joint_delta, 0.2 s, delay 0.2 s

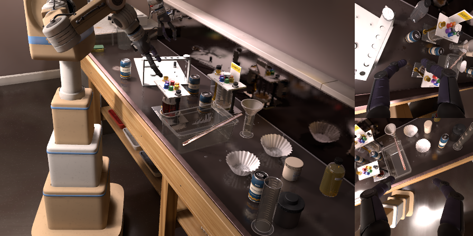R joints 100 80 -69 117 -84 3 -139, 414 -420 487, 54 17 -82, 3 -98 -18, 84, tips 0 -51 146, 0 50 146. L joints 108 53 -122 96 -45 -2 -96, 510 346 337, 44 -17 -88, 55 -73 41, 31, tips 0 24 146, 0 -24 147. Torso joints 748. Base. Camera 355 -1780 1059, 9 86 -50, 100 -6 7

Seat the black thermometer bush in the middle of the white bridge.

R499498499496500499498501t500500500i500500500 L499498500497500501500501i500500500 B461580422
